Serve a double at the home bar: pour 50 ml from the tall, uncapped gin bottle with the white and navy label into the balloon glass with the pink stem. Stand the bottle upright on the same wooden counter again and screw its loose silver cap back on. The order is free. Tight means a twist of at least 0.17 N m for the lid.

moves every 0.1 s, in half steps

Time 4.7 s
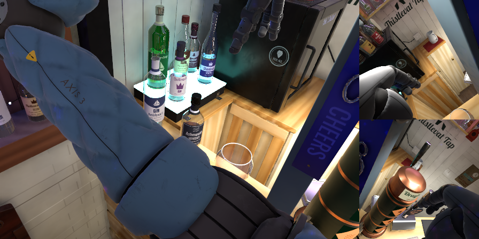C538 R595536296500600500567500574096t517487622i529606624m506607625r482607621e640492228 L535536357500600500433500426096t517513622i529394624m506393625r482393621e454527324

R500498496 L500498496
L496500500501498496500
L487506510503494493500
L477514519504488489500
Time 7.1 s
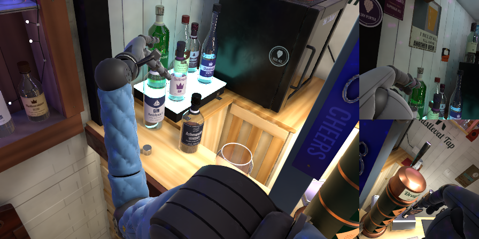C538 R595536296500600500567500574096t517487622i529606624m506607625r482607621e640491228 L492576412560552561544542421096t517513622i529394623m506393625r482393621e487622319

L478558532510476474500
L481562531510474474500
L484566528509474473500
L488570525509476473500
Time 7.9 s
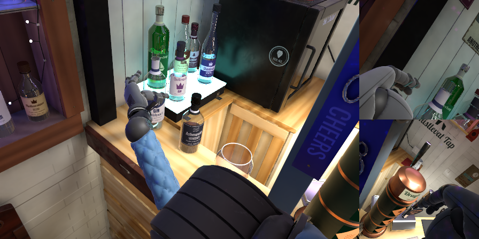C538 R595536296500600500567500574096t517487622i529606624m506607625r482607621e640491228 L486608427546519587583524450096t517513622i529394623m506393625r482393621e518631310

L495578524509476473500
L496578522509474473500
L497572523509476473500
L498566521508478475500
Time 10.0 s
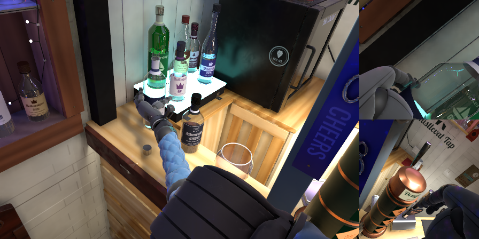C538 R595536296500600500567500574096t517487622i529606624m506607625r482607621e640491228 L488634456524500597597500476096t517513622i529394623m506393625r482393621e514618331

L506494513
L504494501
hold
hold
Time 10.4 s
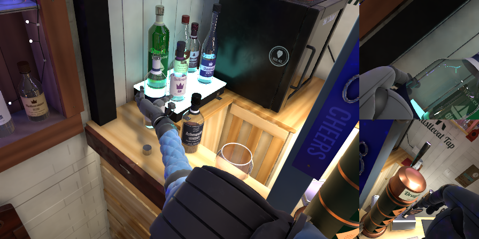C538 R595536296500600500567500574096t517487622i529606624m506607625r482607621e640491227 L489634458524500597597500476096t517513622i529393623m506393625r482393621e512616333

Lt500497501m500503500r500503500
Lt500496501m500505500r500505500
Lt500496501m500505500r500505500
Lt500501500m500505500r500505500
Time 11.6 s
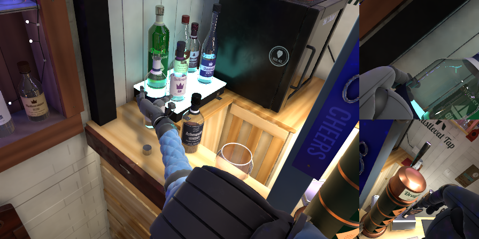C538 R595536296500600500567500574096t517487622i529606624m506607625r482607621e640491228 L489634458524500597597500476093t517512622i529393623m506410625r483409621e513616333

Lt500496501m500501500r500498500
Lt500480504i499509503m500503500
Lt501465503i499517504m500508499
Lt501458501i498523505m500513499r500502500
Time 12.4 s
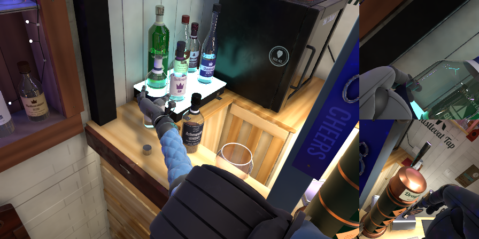C538 R595537297500600499567500574096t517487622i529606624m506607625r482607621e640491227 L489631457525501597597499475077t514500624i528402626m506411625r483408621e517618331

L474434440504500506500t506465501i499514503m500515498r500505500
L462454418503498510500
L452472405502498512500
R500498496 L451484403503498514500t506464500i499518503m500514498r499500500
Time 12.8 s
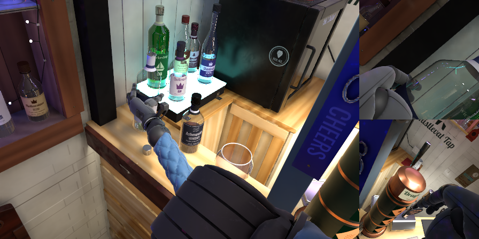C538 R595536296500600500567500574096t517487622i529606624m506607625r482607621e640491227 L481623441524501597597506476080t514502624i529399625m506411625r483409621e526626319

L457488403506498517500
L471490400507498525500
L486488400508498529500i499515503m500515498r500504500
L499488405508498533500
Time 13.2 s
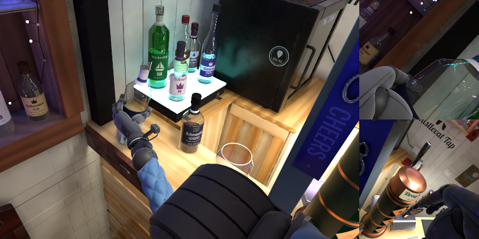C538 R595536296500600500567500574096t517487622i529606624m506607625r482607621e640491227 L474623419522502597595523478078t516500624i528401625m506411625r483408621e517635297

L510488416509498536500
L517490425509498536500i499518503m500514498r499498500
L521490433509498536500
L525492439509500536500
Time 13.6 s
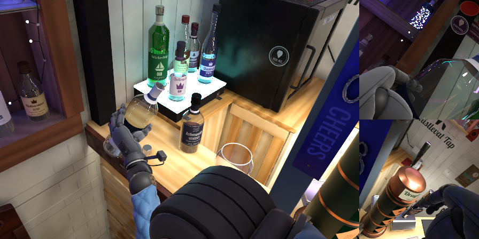C538 R595536296500600500567500574096t517487622i529606624m506607625r482607621e640492228 L477623402519503598585549482077t517501624i528403626m506412625r483408621e506637277

L527490444509500536500i500513502r500504500
L531492450508498538500
L536490454508498538500i500513502r500502500e466490462
L538492459507498535500i500513502r500497500e463488468
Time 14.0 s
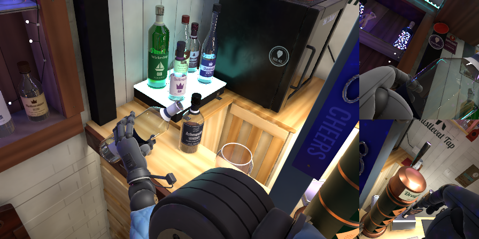C538 R595536296500600500567500574096t517487622i529606624m506607625r482607621e640492228 L483623391517502599569571486076t518501624i528403626m506412625r484410621e499636266

L538492466508498538500e470490477
L540492471508500538500t502465500i500512502r500501500e482494486
L544492477508500538500t501465500i500512502r500505500e489496491
L548492483507498537500i500512502e491496496
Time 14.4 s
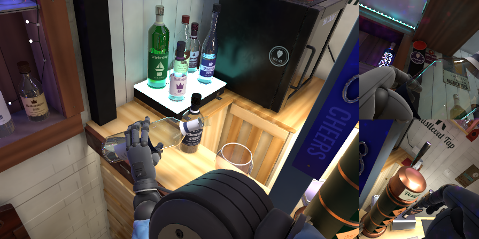C538 R595536296500600500567500574096t517487622i529606624m506607625r482607621e640492228 L491623386515501599547588492076t518501624i528403626m506412625r484410621e495634262

L548492487507498537500i500512502r500498500e494498500
L543494489508500533500i500512502
L538494492506500528500t500465500i501512502
L526494493504498523500i501511502r500503500
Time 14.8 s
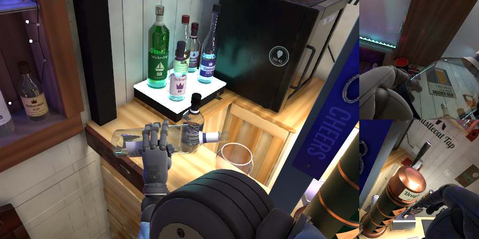C538 R595536296500600500567500574096t517487622i529606624m506607625r482607621e640492228 L501623384513500599524597497077t518501624i528403626m506412625r483408621e495634262

L520494493502500516500i501511502r500504500
Li501511502r500502500
Lt500465500i501512502r500497500
L500492496499500502500i501512502
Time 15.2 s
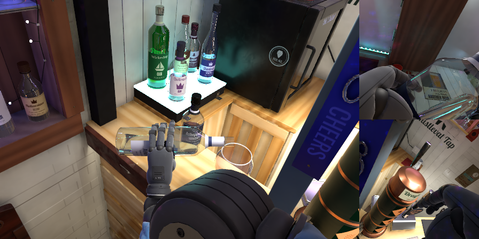C538 R595536296500600500567500574096t517487622i529606624m506607625r482607621e640492228 L504623384513500599518598498077t518501624i528403626m506412625r483409621e495634262

Li501511502m500513498r500501500
Lt500465500i501511502r500505500
Li501511502
Li501512502r500499500
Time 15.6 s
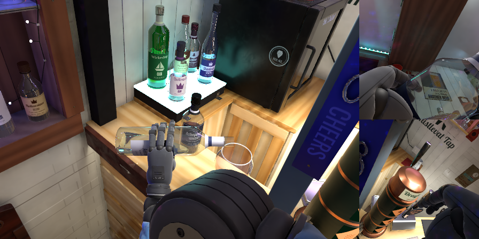C538 R595536296500600500567500574096t517487622i529606624m506607625r482607621e640492228 L504623383513500599518598498077t517501624i528403626m506412625r484410621e495634262

L500492494500500504500i501512502r500497500
Lt500465500i501511502r500498500
L500492494499500502500i501511502r500503500
Li501511502r500506500
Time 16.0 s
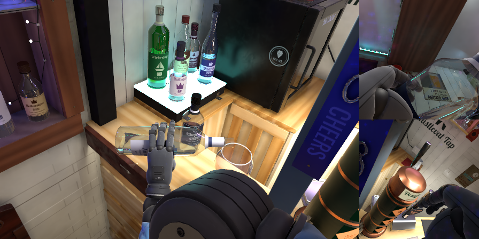C538 R595536296500600500567500574096t517487622i529606624m506607625r482607621e640492228 L504622383513500599517598498077t516501624i528403626m506412625r483408621e494634261

Li501511502r500503500
Li501511502r500497500
L500490496500500504500i502511502
L500480496502500512500i502511502r500501500
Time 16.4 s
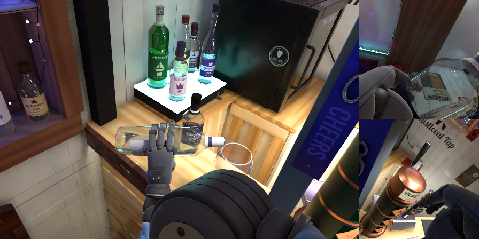C538 R595536296500600500567500574096t517487622i529606624m506607625r482607621e640492228 L504622383513500599517599498077t516501624i528403626m506412625r483407621e494634261

L497472497502500516500i502510502m499513499r500506500
L497470497501500518500i502510502
L498472495501500518500i502511502r500499500
L500476496501500513500i502511502m499514498r500497500
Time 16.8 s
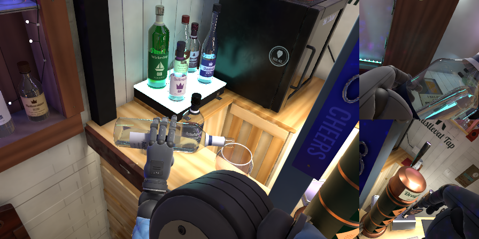C538 R595536296500600500567500574096t517487622i529606624m506607625r482607621e640492228 L503617383512500599505600499077t516500624i528402626m506411625r483409621e490633261

L500480496502500512500i502511502m499514498r500498500
L501482496502500512500t502460497i499518503r500506500
L501484496501500509500
L500486496500500506500
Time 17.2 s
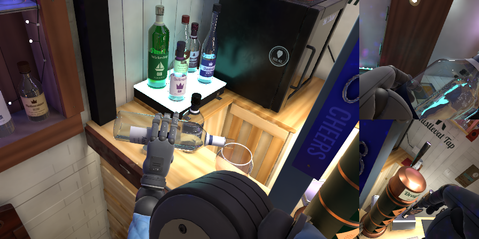C538 R595536296500600500567500574096t517487622i529606624m506607625r482607621e640492228 L503615383512500599497600500076t516500624i528402626m506413625r484410621e488632261

L500486496500500506500t503460496i499520502m500514497r500506500
L500486496
L502488494501500503500i499519501m500514497
L502490494501500503500t502460496i499518501m500515498r500505500
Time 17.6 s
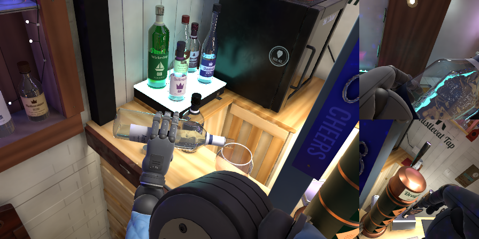C538 R595536296500600500567500574096t517487622i529606624m506607625r482607621e640492228 L503613383512500599495600501072t517498623i528407626m506413625r484412621e487631261

hold
L499492497499500502500t502459495i499517500m500516497
hold
Lt502459495i499518500m500517497
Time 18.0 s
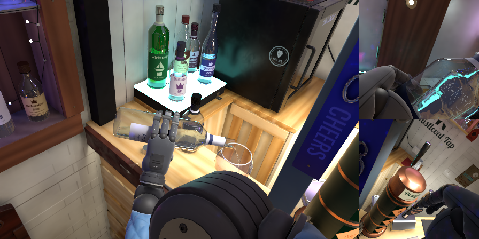C538 R595536296500600500567500574096t517487622i529606624m506607625r482607621e640492228 L503613383512500599494600501070t517497623i528409626m506413625r484412621e486631261

hold
hold
hold
hold
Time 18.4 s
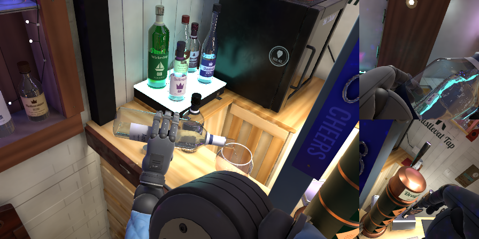C538 R595536296500600500567500574096t517487622i529606624m506607625r482607621e640492228 L503613383512500599494600501069t517497623i528409626m506413625r484412621e486631261

hold
hold
hold
hold
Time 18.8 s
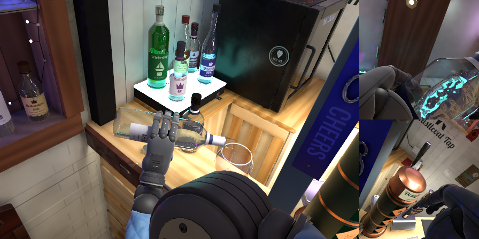C538 R595536296500600500567500574096t517487622i529606624m506607625r482607621e640492228 L503613383512500599494600501069t517497623i528409626m506413625r484412621e486631261

hold
hold
hold
hold
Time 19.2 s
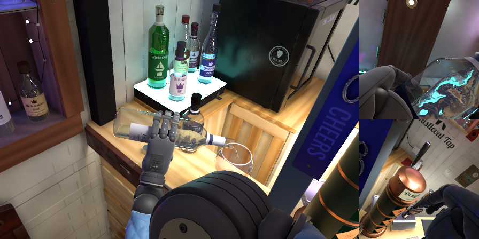C538 R595536296500600500567500574096t517487622i529606624m506607625r482607621e640492228 L503613383512500599494600501069t517497623i528409626m506413625r484411621e486631261

hold
hold
hold
hold
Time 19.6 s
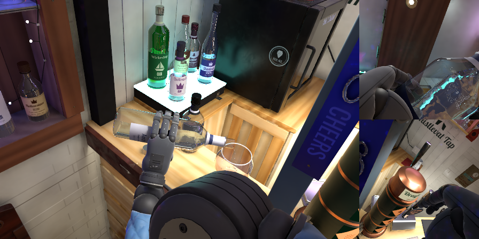C538 R595536296500600500567500574096t517487622i529606624m506607625r482607621e640492228 L503613383512500599494600501069t517497623i528409626m506413625r484412621e486631261

hold
hold
hold
hold
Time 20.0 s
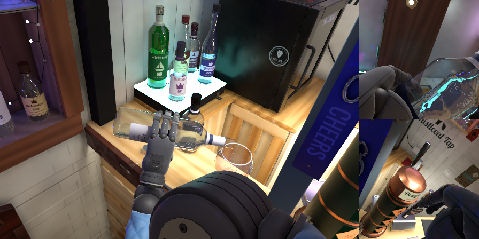C538 R595536296500600500567500574096t517487622i529606624m506607625r482607621e640492228 L503613383512500599494600501069t517497623i528409626m506413625r484412621e486631261

hold
hold
hold
hold
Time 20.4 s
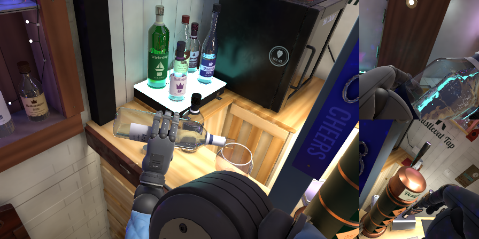C538 R595536296500600500567500574096t517487622i529606624m506607625r482607621e640492228 L503613383512500599494600501069t517497623i528409626m506413625r484411621e486631261

hold
hold
hold
hold
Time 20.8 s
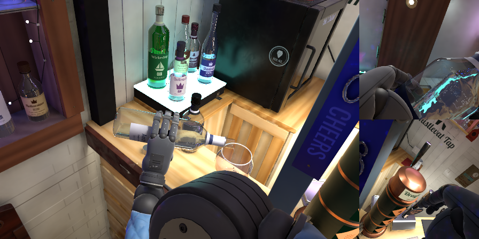C538 R595536296500600500567500574096t517487622i529606624m506607625r482607621e640492228 L503613383512500599494600501069t517497623i528409626m506413625r484411621e486631261

hold
hold
L500492494499500502500
L502488494500500504500
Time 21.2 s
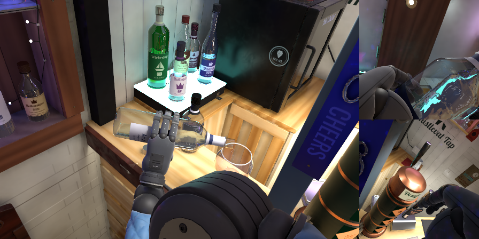C538 R595536296500600500567500574096t517487622i529606624m506607625r482607621e640492228 L503613383512500599494600501069t517497623i528409626m506413625r484412621e486631261

L501486496501500507500
L501488496
hold
L500492496499500502500
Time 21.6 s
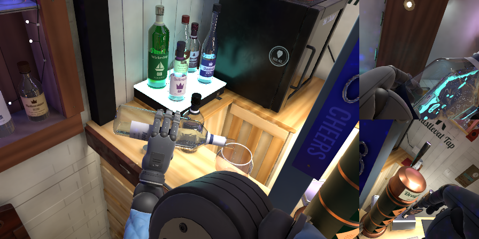C538 R595536296500600500567500574096t517487622i529606624m506607625r482607621e640492228 L503612383512500599491600502069t517497623i528409626m506413625r484411621e486631261

hold
hold
hold
hold
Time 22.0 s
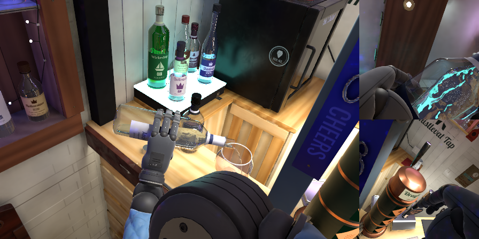C538 R595536296500600500567500574096t517487622i529606624m506607625r482607621e640492228 L503611383512500599490600501069t517497623i528409626m506413625r484411621e485631261

hold
hold
hold
hold
